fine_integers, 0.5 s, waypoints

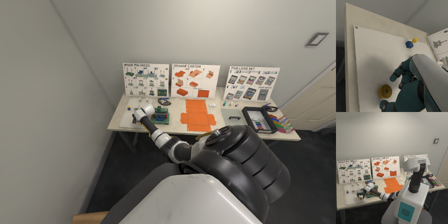R 571 -226 26, 0 0 -100, 99 15 0, 26, tips 15 19 124, 15 74 125, 6 44 74, -10 40 66, -21 39 59. Base. Head -41 51. Camera 49 -54 763, 47 -42 -78, -66 -75 0
57086,-22646,2599,-20479,-23803,21,2558,1517,1861,12438,1528,7448,12518,576,4391,7421,-985,3982,6608,-2120,3917,5941,0,0,0,-7227,8882

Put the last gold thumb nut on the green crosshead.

57072,-22630,1532,-20665,-23712,25,2583,1514,1838,12438,1521,7435,12514,567,4393,7433,-991,3975,6610,-2092,3915,5935,-9,11,0,-7220,8878
